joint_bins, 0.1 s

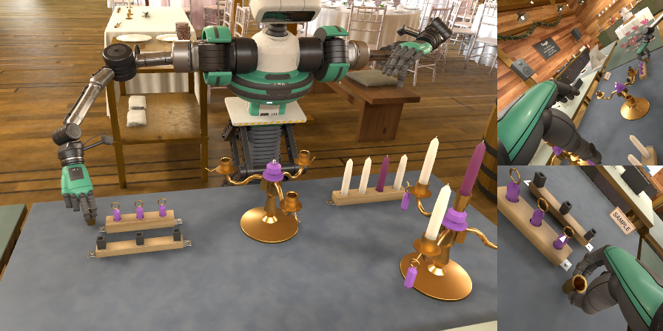R joints 111 100 -123 78 126 -41 -56, 403 -614 41, 0 1 -100, 97 23 0, 24, tips 15 27 124, 24 65 125, 6 66 125, -10 40 62, -21 39 56. L joints 125 105 -88 124 141 -62 -40, 382 262 392, 25 -44 -87, -43 75 -50, 96, tips 15 12 123, 21 -106 124, 4 -106 125, -13 -107 122, -28 -104 102. Torso joints 207. Base. Camera 1386 -409 716, -85 21 -49, 22 97 4

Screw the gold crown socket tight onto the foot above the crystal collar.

128 129 131 129 125 126 130 24 128 128 128 128 127 128 128 128 128 128 128 127 128 128 128 128 128 128 128 128 128 128 255 128 128 128 128 128 128 128 128 128 128 128 128 128 128 128 128 128 128 128
